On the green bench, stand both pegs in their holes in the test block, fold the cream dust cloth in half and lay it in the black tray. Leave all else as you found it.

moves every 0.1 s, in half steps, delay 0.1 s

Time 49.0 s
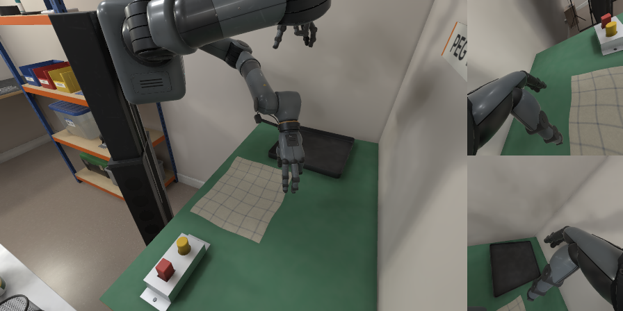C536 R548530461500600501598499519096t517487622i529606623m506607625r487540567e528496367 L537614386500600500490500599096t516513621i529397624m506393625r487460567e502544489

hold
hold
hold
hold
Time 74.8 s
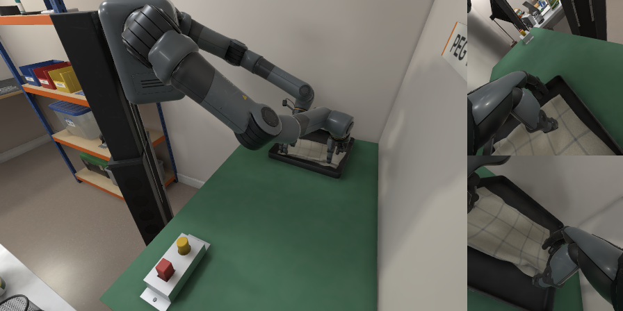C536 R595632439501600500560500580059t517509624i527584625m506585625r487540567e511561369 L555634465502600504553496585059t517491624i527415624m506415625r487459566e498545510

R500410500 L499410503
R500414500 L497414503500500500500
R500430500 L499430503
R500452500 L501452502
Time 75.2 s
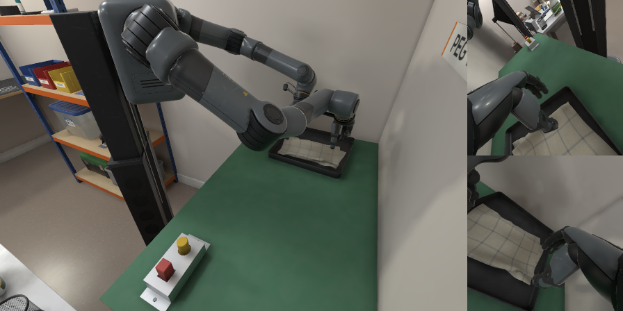C536 R595611439501600500560499580059t517509624i527584625m506585625r487540567e513556361 L555613465503600503553496585059t517491624i527415624m506415625r487459566e498533522

R500476500 L500476500
R500492500
R500500500
hold
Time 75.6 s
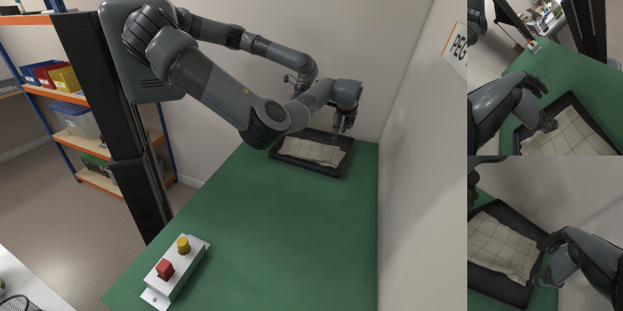C536 R595607439501600500560500580059t517509624i527584625m506585625r487540567e513555361 L555609465502600503553496585059t517491624i527415624m506415625r487459566e498532522

R501498504t500502500i500497500m500497500 L498496501
R511490517505500496500t500508500i499492500m500492500 L496480501
R524480536512500491500t500511500i499489500m500489500 L494458500e501474515
R538470556519500487500t500501500i500499500m500499500 L487436500e498462524
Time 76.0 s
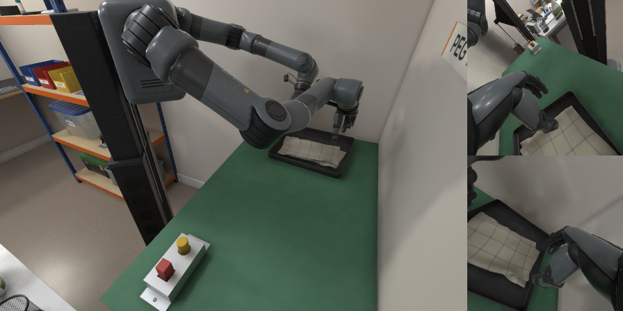C536 R597605441502600503560496580049t517513624i526579625m506580625r487540567e514555363 L554606465502600503553496585059t517491624i527415624m506415625r487459566e498530524

R548464572523500483500t500507499i500497499m500497499r500501498 L483422500e495460527
R553460579525500480500t500502500i500497500m500497500r500501500 L483414500e495456525
R555458580527500480500t500504500 L483412500502502499500e490460525
R553460579527500481500t500504500i500498500m500498500 L482414498e492460520
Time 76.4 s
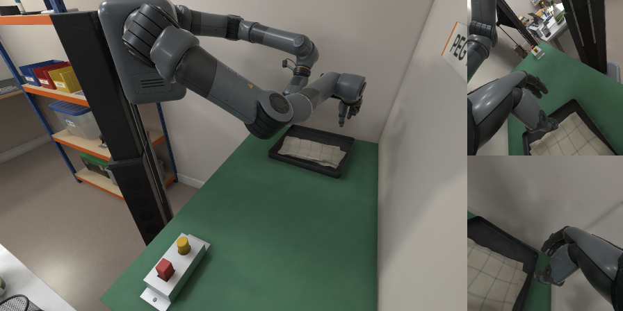C536 R608597457515597519558476578039t517519624i526574625m506575624r487541566e518553376 L551588464502600503553496585059t517491624i527415624m506415625r487459566e496520531

R547464570523500483500t501511498i500495499m500495499r500500497 L484422497501500502500
R537472554518500485500t500501500i500499500m500499500r500499500 L490440497
R527480537513500489500t500497500i500501500 L494458500
R515490518 L496480500
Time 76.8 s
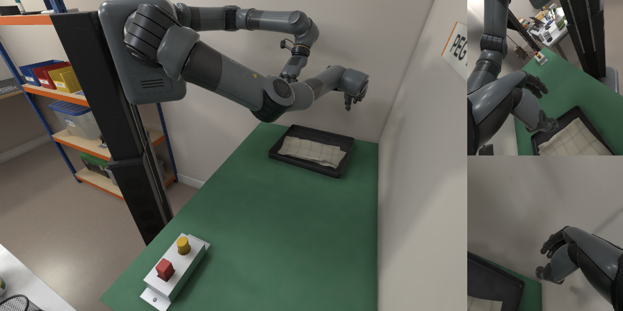C536 R617590472525591534554458573030t517524623i526571624m506572624r487540566e521549387 L548573463502600503553496585059t517491624i527415624m506415625r487459566e495514533

hold
hold
L500500500
L500500500
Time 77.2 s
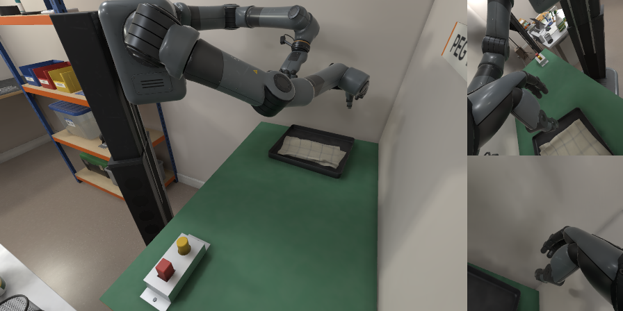C536 R619589473526590536553456572035t517521623i526573624m506573624r487540567e521549388 L548571463502600503553496585059t517491624i527415624m506415625r487459566e495514533

R498506501 L500506500
R498518501e499516498 L500518500e500514500
R500530500e499532498 L500530500e500528500
R502540499e499542498 L500538500e500540500
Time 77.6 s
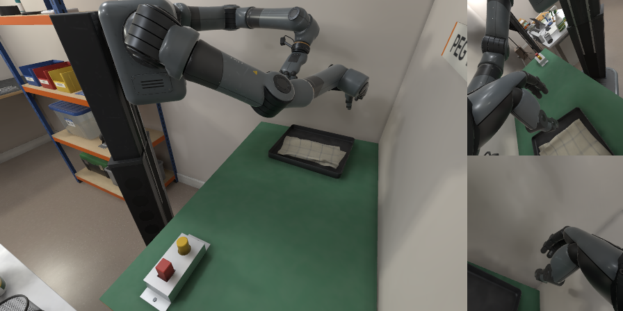C536 R618592473526590535553456572035t517521623i526573624m506573624r487540567e521552388 L548574463502600503553496585059t517491624i527415624m506415625r487459566e495517533

R502548499e498544501 L500548500e500546500
R500554500e499546503 L500554500e500550500
R498550501e499546503 L500550500e500548500
R500544500e498544501 L500544500e500544500
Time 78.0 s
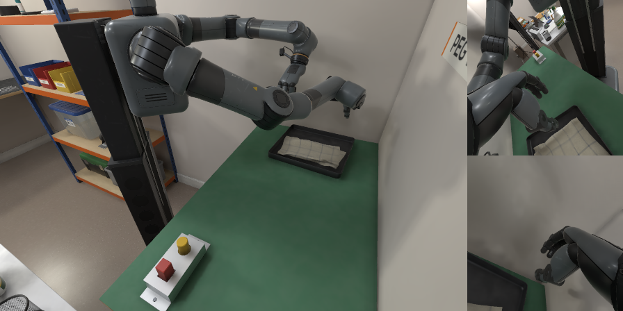C536 R619603473526590535553456572035t517521623i526573624m506573624r487540567e521562389 L548585463502600503553496585059t517491624i527415624m506415625r487459566e495528533

R500542500e500542500 L500542500e500544500
R500544500e500544500 L500544500e500544500
R500542500e499544498 L500542500e500542500
R500544500e499544498 L500544500e500544500
